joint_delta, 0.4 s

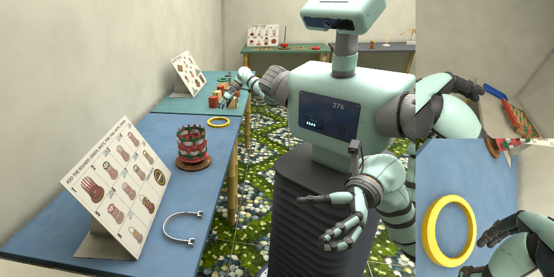R joints -41 32 98 62 125 -115 -76, -146 -721 86, 8 -43 -90, 98 18 0, 37, tips 18 17 105, 18 61 105, 3 73 105. L joints 22 18 -5 142 19 -86 130, 502 199 295, 80 -58 -15, -58 -81 -3, 81, tips 13 10 103, 18 -89 104, 3 -89 105. Torso joints 232. Base. Camera 856 366 641, -56 -69 -46, -76 64 -5

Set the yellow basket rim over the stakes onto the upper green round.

R544495513464444507449499t500500500m500500500 L498500499499498503500500 B500500500
